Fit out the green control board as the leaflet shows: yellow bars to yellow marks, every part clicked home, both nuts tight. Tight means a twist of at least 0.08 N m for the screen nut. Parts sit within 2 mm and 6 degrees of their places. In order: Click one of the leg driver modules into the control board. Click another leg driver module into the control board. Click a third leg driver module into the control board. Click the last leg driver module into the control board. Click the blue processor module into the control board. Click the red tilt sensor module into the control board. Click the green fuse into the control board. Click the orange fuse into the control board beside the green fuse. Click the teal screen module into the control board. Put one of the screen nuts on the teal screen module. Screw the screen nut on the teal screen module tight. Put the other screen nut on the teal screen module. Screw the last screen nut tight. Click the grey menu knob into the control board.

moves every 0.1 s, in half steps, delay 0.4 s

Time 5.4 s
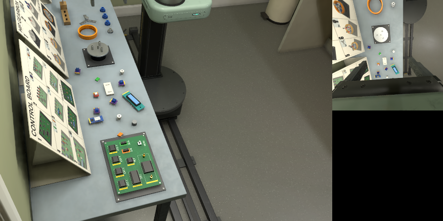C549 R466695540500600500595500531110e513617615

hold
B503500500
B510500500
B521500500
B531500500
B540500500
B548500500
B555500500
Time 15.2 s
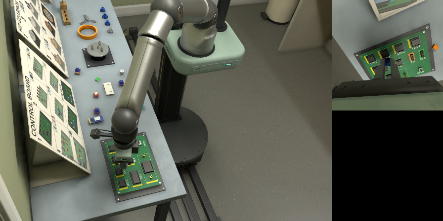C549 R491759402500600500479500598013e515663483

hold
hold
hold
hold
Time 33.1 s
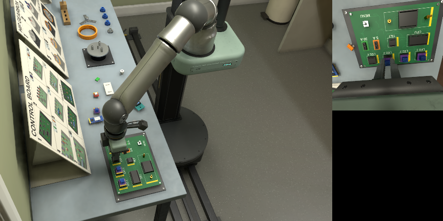C549 R484762418501600500531500405013e534658477

R500510500
R500512500
R500516500
R500520500
R500522500
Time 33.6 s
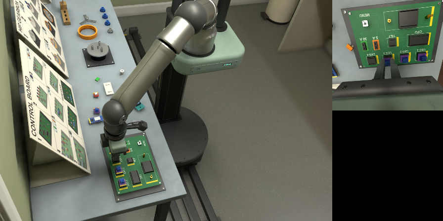C549 R484763418501600500531500405013e534658477

R500514500
R500500500
hold
hold
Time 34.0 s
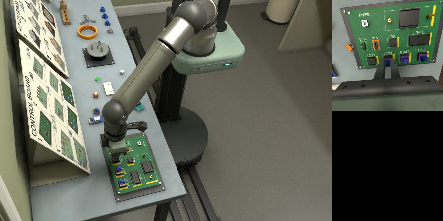C549 R484764418501600500531500405013e534659477

R500498500500500500515
R500498500500500500513e507502495
Re506502497
R501500498
R497492501
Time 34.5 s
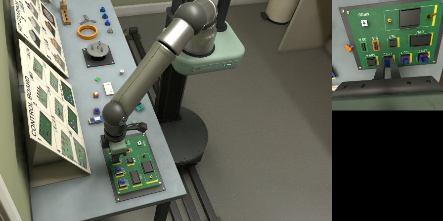C549 R484765418501600500531500405013e534659477

R499480502
R492476523
R477478556
R463484585500502500500
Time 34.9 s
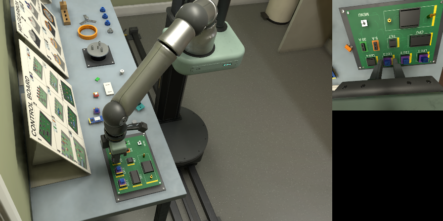C549 R484764418501600500531500405026e535659476

R459492601500504500500
R456498606500504500500
R455500608502504501500
R455502608502504501500
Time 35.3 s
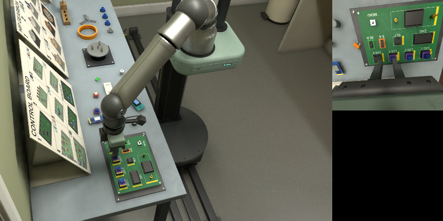C549 R480759426500600500531500405026e533651482

R456502606500504500500
R460504595500504500500
R469512579
R478518554
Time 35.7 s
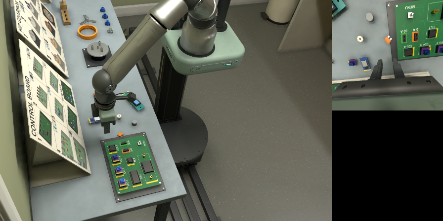C549 R469759453500600500527500404026e528643492

R488520530501502498500
R496516511
R498508503
hold
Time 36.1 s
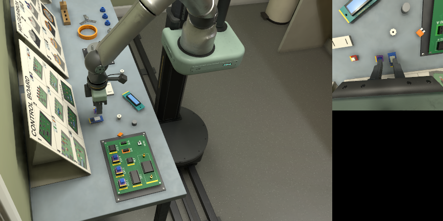C549 R463761470500600499526500403026e522640498

hold
R498510499
R498518499500498500500
R499520497
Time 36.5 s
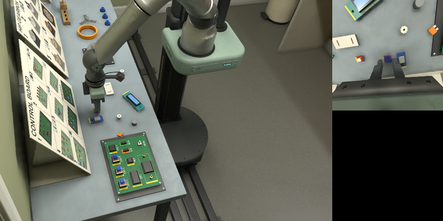C549 R462763472501600500525500403026e520641498

R501518498
R500512500
R499506502
R500502500
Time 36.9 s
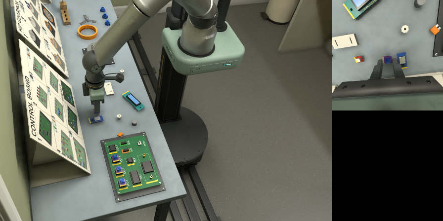C549 R461766472501600500526500403026e519643497

hold
hold
hold
R500500500500500500474
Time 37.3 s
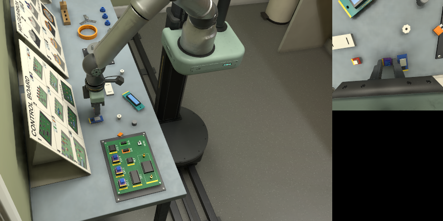C549 R461768472501600500526500403026e518644496

hold
hold
hold
R500494500500498500500
R501480498500494500500
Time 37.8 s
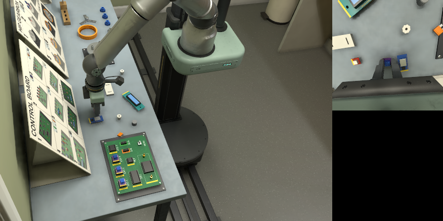C549 R461768472501600500526500403013e518644496

R503472490500480500500
R509470480500458500500
R513476473500438500500
R512480470500428500500
R513488468500424500500
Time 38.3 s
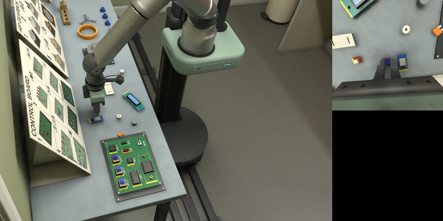C549 R462765471500600500530500405013e519642498

R514492467500422500500
R514492467500422500500
R514494467500424500500
R514496467500424500500
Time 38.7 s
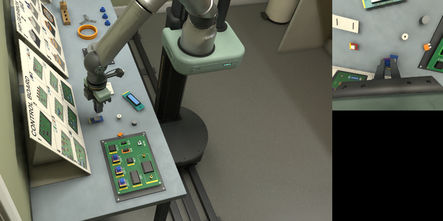C549 R464760465500600500571500429013e519639500

R514498467500422500500
R516500468500422500500
R517500466498422499500
R514500467498424499500
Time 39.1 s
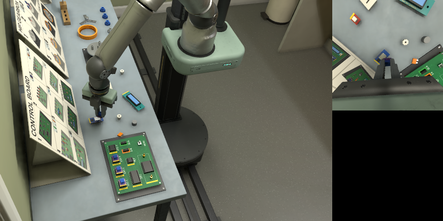C549 R467759458500600500598500482013e517639502

R514500467500424500500
R514500467499422502500
R514500467499422502500
R514500467500422500500
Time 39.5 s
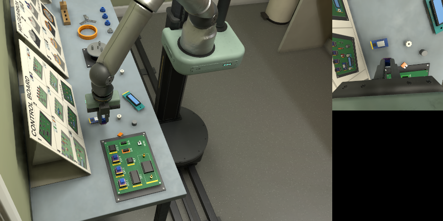C549 R471759450500600500591500542013e514641502

R517502466500424500500
R514500467500424500500
R514500467500422500500
R515504465498430499500
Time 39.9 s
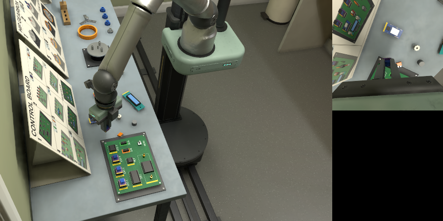C549 R474759443499600500551500586013e511643502

R515506465498442499500
R514510471500458500500
R511514476499480502500
R508512486500494500500
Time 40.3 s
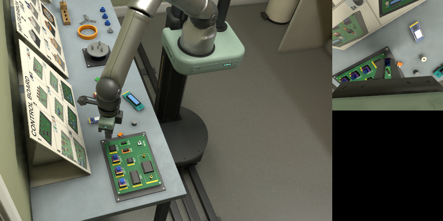C549 R477759435500600500495500600013e508647501

R502506497500498500500
hold
R500500500
hold
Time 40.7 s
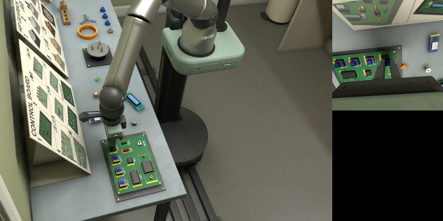C549 R480762429499600500469500595013e507650498

hold
R498502499
R498506499
R499510502
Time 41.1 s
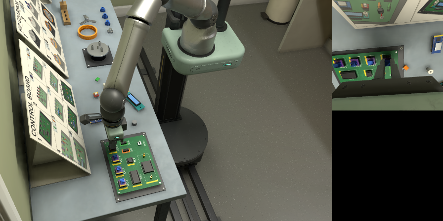C549 R480762429499600500469500595013e507651498

R499512502
R500514500
R500518500
R500522500
R498514499
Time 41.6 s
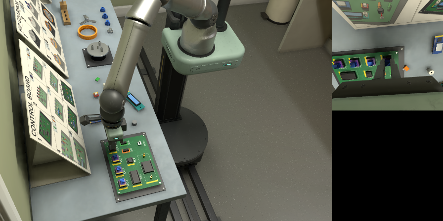C549 R480763429500600500469500595013e506651498

R500502500
R500498500
hold
hold
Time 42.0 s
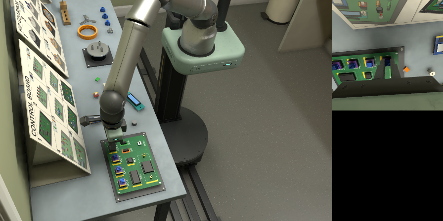C549 R480765429499600500469500595013e506652497

R498498499500500500515
R500498500500500500509
R500498500
hold
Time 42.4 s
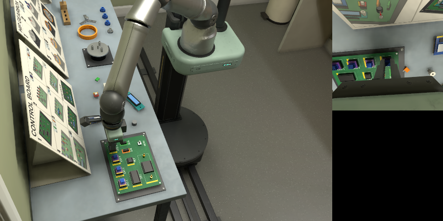C549 R480765429499600500469500595013e506652497

R500494500
R500482500
R494474510500512500500
R483472530500534500500
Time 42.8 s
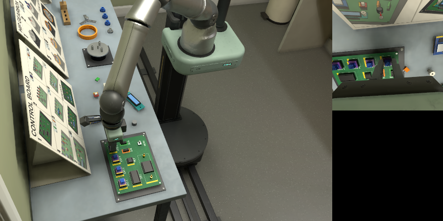C549 R480764429499600500469500595022e506652497

R474478545500552500500
R473488551501566498500
R473494551501574498500
R470496552500574500500
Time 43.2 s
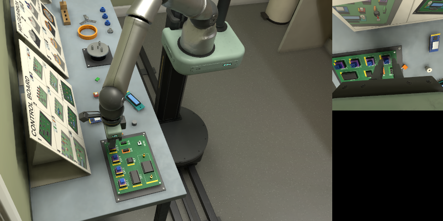C549 R478759432499600500480500598022e507648500

R470500552500574500500
R470502552500574500500
R471506550500574500500
R471510550500574500500
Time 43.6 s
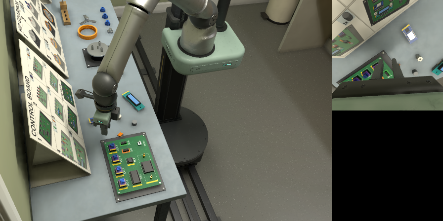C549 R472757444500600500534500594022e509643504

R476518546501566498500
R479524537501552498500
R485528526502534501500
R492526514502516501500
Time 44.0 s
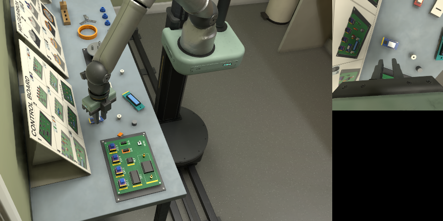C549 R465759455500600499580500560022e510640507

R498518503
R499508502
hold
hold
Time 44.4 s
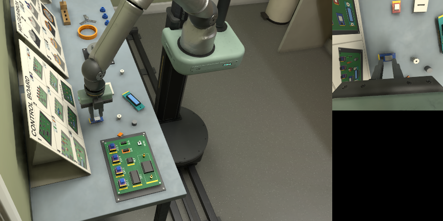C549 R462764461500600500593500536022e509642505

hold
R500502500500498500540
R498504499500498500540
R498510499500498500537
R498514499
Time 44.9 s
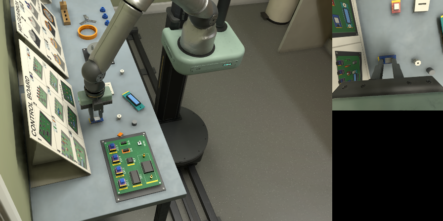C549 R462765461500600500593500536022e509642505

R500516500
R500516500
R500512500
R500506500
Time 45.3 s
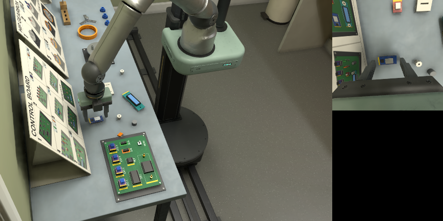C549 R462768461500600500593500537063e508644505

R500502500
hold
hold
hold
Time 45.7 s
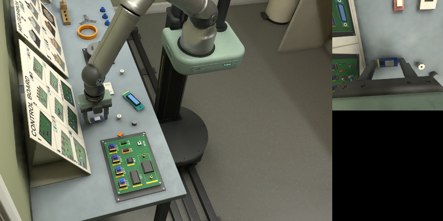C549 R462770461500600500593500537063e507645504

R500500500500500500460
R500500500500500500460
R500500500500500500460
R500500500500500500490
R500492500500500500490
R501478498500498500490
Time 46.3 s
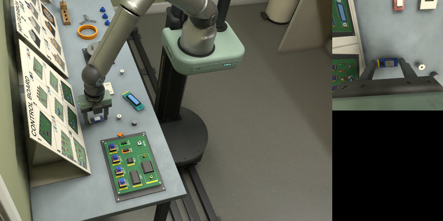C549 R462770461500600500593500537051e507645504

R512460484500486500500
R528446458500468500500
R545450433500450500500e531486490
R558470413500434500500
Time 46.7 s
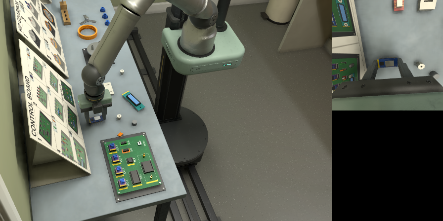C549 R462768461500600500593500538051e507644505

R565486401500424500500
R567496398500422500500
R566500399500424500500
R569502399500424500500
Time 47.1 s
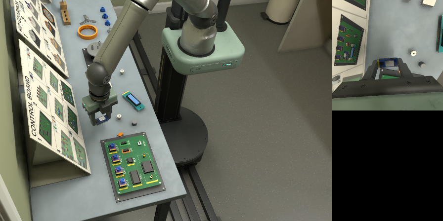C549 R471758447500600500573500568051e513641503

R569502399498422499500
R566504399498422499500
R560510410498436499500
R551518426497456501500
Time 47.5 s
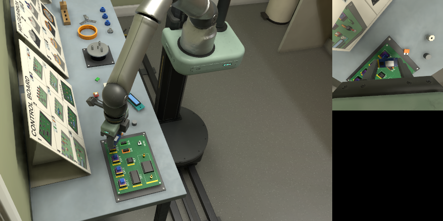C549 R486757425500600501521499598051e515648493

R533522450499474502500
R517524473
R506520490498498499500
hold
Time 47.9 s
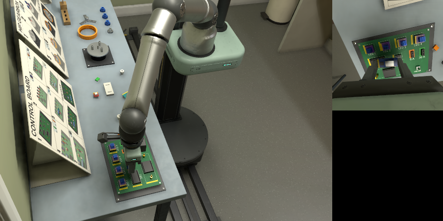C549 R499760405500600500473500596051e518660483

R500502500
hold
hold
R501502503
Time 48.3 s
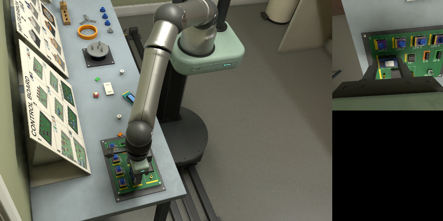C549 R501763401500600500468500595051e519664480

R502504501
R500508500
R500510500
R500512500
R500516500
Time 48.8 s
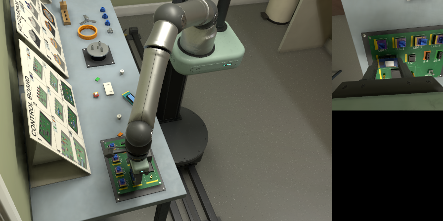C549 R502764401500600500469500595051e519664480

R500518500
R500518500
R500510500
R500500500
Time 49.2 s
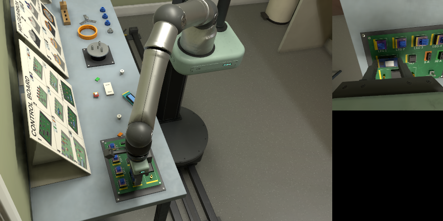C549 R502765401500600500469500595051e518665480

R500498500
hold
hold
R500498500500500500514
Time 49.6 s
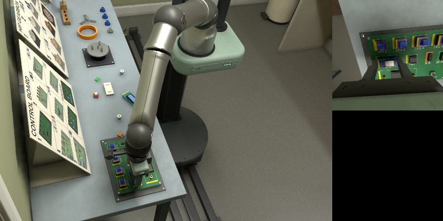C549 R502766401500600500469500595051e518665480

R500498500500500500509
hold
hold
R500494500
R499480502
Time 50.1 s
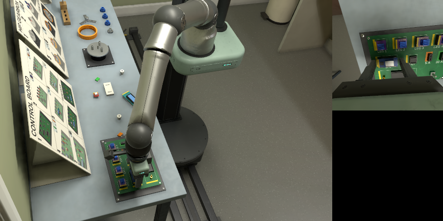C549 R502766401500600500468500595060e518665480

R489470524500506500500
R474468559500516500500
R459474585500532500500
R453486600500546500500
R449496607501556498500
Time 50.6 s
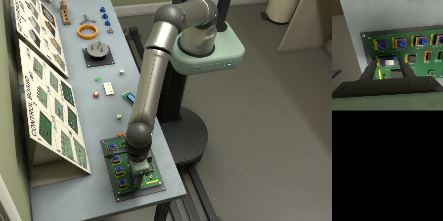C549 R501763402500600500469500595060e518662482

R447498610501560498500
R447498610502560501500
R448498608502558501500
R448500608501560498500
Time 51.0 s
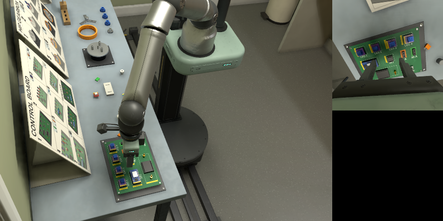C549 R492759421500600499497501600060e515647494

R448500608501560498500
R448500608500558500500
R448500608502558501500
R448502608503558499500
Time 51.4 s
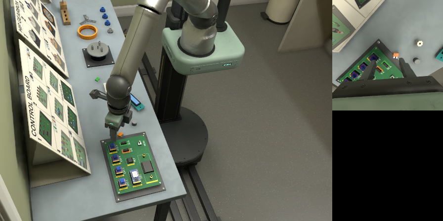C549 R481758446500600500542500591060e514638506

R449504607501556498500
R454510598500546500500
R464516581500530500500
R474522554502516501500
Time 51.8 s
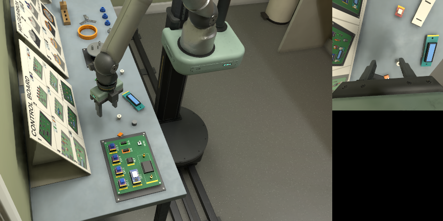C549 R469758470500600500578500563060e512633515

R486526529502506501500
R494520510
R498508503
hold
